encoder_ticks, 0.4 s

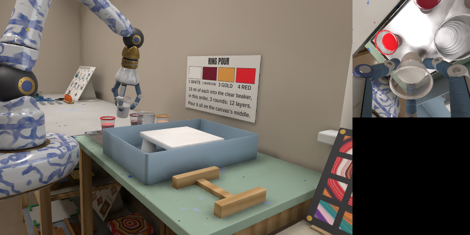R joints -27 11 -22 117 21 56 62, 421 103 138, -5 22 -97, 36 -91 -22, 45, tips 0 -30 146, 27 16 146, -26 15 146. Torso joints 467. Base. Camera 5 -863 290, 56 81 -18, 83 -56 4
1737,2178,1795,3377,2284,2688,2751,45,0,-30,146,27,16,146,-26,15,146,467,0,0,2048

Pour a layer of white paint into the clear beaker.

1829,2262,1804,3270,2479,2788,2704,31,0,-22,144,16,9,142,-17,10,142,467,0,0,2048
